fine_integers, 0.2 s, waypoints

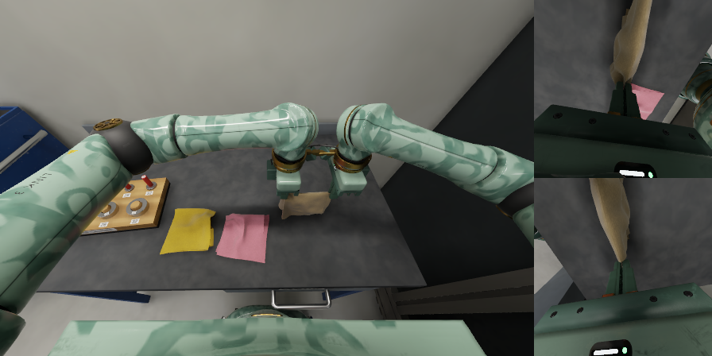R 411 -178 945, 1 -3 -100, 100 0 1, 2. L 411 -45 944, 0 0 -100, -100 1 0, 2. Base. Head 0 52. Camera 150 0 1344, 62 0 -79, 0 -100 0
41114,-17808,94488,21974,22052,-300,227,41141,-4485,94418,-22120,22286,5,222,0,0,0,-10,9060

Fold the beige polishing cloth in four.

37432,-17815,92127,21874,22199,-386,208,37442,-4510,92100,-22155,22323,80,470,19,-27,1,-17,9058
